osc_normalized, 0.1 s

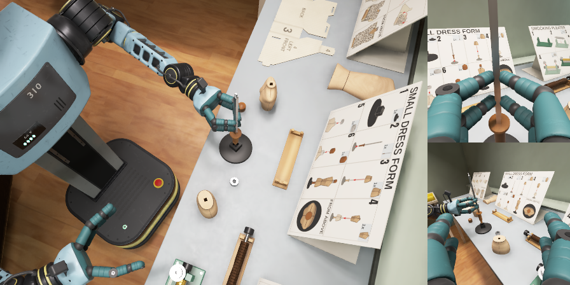R 425 -93 267, 38 91 -12, 91 -40 -13, 112, tips 19 -66 131, 19 66 131, -19 66 131, -19 -66 131. L 446 293 172, 98 -18 -1, -18 -98 -5, 2, tips 19 7 129, 19 -12 129, -19 -10 129, -19 9 128. Base. Camera 660 -32 961, -27 29 -92, 82 57 -6

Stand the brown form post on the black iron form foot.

[0.000, 0.000, 0.000, 0.000, 0.000, 0.000, -1.00, 0.000, 0.000, 0.000, 0.000, 0.000, 0.000, 0.000, 0.000, 0.000, 0.000, 0.000, 0.000, 0.001, 0.000, -0.014, -0.001, 0.002, 0.004, 1.00, 0.000, 0.000, 0.000, 0.000, 0.000, 0.000, 0.000, 0.000, 0.000, 0.000, 0.000, 0.000, 0.000, 0.000, 0.000]
